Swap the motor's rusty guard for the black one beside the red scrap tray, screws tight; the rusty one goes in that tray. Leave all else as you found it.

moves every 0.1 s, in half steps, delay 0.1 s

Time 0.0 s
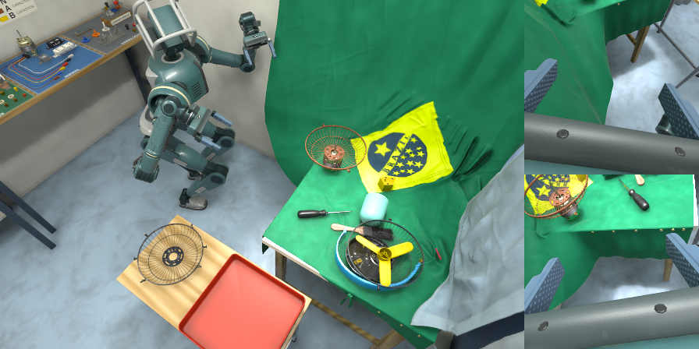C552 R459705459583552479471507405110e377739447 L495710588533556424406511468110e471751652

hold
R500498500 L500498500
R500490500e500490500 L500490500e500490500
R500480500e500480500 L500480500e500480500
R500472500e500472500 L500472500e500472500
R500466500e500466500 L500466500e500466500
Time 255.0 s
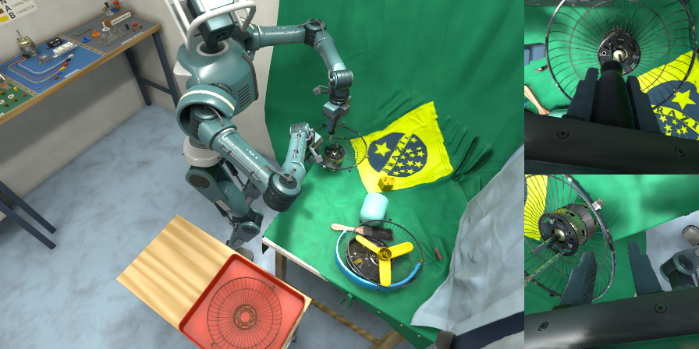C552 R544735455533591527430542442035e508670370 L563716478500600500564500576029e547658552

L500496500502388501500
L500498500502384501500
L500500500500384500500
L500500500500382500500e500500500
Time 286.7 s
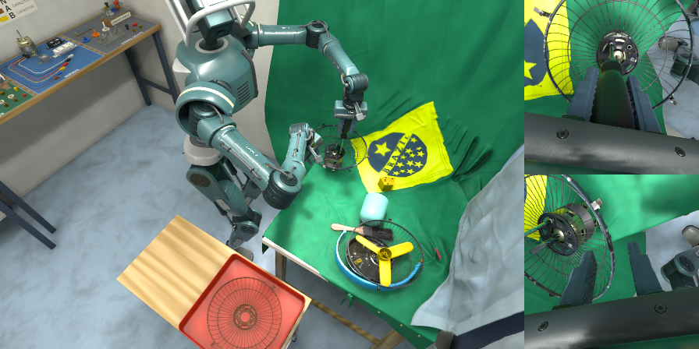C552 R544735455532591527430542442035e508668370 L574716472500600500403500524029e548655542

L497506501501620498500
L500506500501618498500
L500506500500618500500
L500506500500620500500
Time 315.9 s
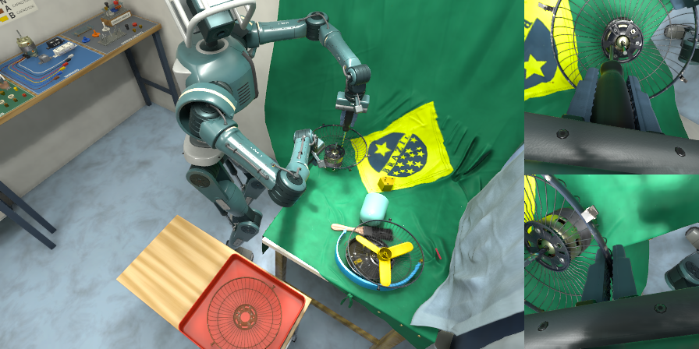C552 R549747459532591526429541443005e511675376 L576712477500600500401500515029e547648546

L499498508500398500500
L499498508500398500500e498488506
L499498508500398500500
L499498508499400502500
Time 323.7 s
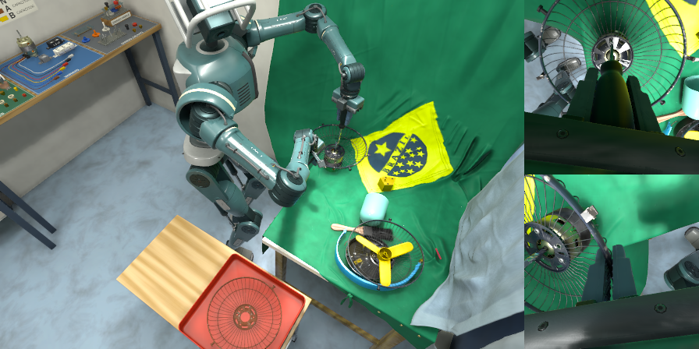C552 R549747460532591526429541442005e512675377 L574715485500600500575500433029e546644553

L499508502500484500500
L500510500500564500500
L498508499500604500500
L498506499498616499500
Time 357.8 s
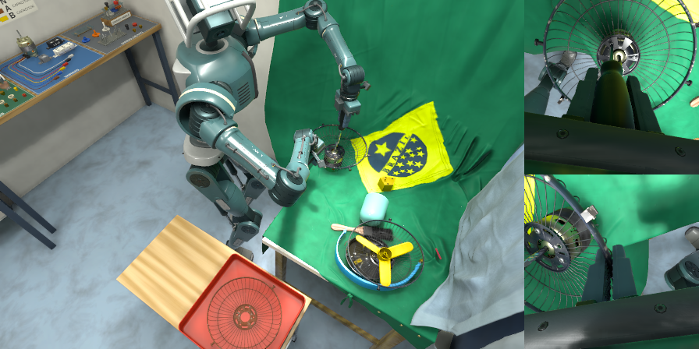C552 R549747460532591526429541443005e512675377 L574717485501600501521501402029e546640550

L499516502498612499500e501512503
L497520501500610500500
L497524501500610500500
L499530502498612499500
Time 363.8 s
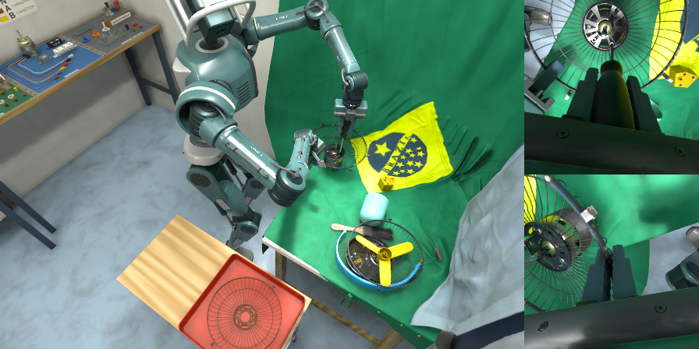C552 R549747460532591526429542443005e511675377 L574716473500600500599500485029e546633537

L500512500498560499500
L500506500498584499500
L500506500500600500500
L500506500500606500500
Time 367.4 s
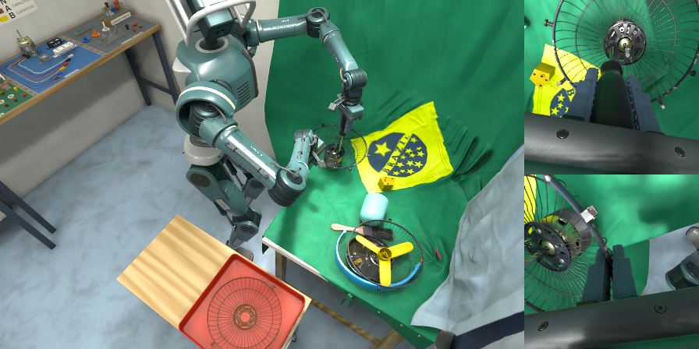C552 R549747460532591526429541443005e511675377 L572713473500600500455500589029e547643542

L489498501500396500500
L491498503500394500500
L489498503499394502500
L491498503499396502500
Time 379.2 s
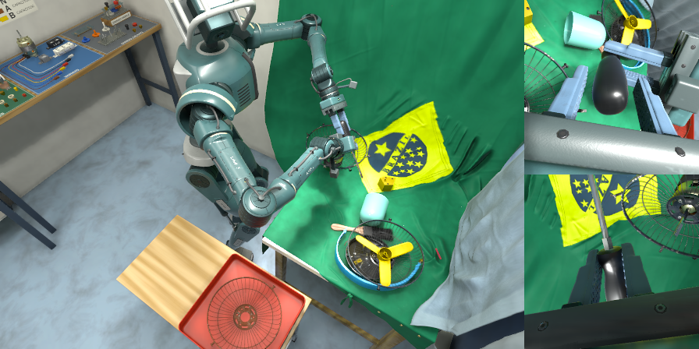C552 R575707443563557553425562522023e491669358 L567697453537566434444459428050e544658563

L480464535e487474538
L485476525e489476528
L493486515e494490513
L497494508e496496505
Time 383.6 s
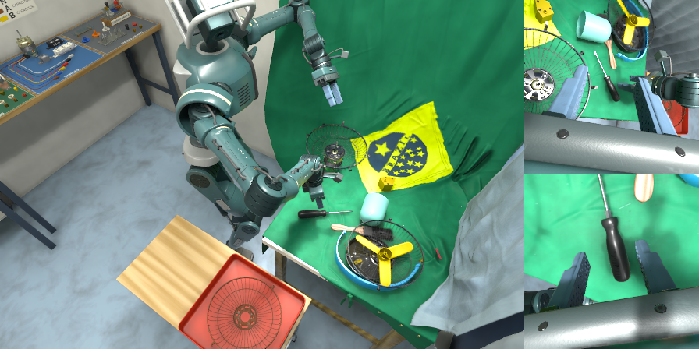C552 R547747414526597501504500400051e497659359 L561683472536566434444459428050e533649582

R498492499
hold
hold
R500500500
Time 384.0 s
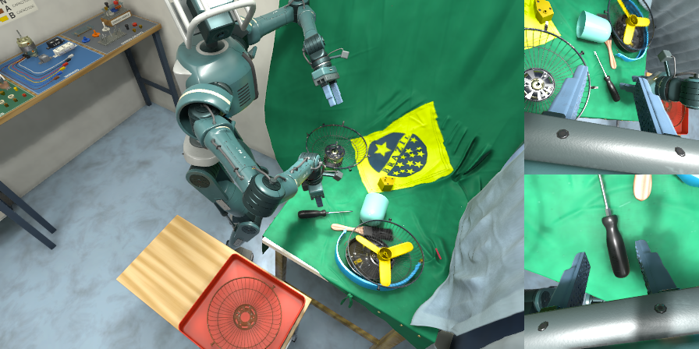C552 R546746414525597501504500400051e496658359 L561683472536566434444459428050e533649582

hold
hold
hold
hold
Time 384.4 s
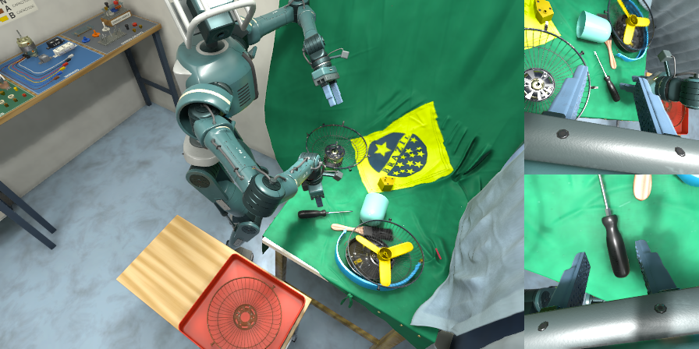C552 R546746414525597501504500400051e496658359 L561682472536566434444459428050e533649582

hold
hold
hold
hold
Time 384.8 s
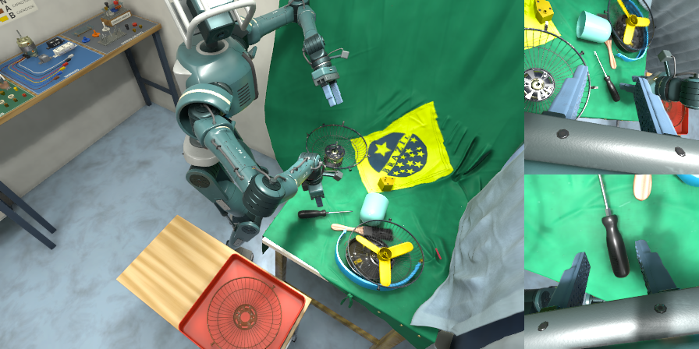C552 R546746414525597501504500400051e496658359 L561682472536566434444459428050e533649582

done
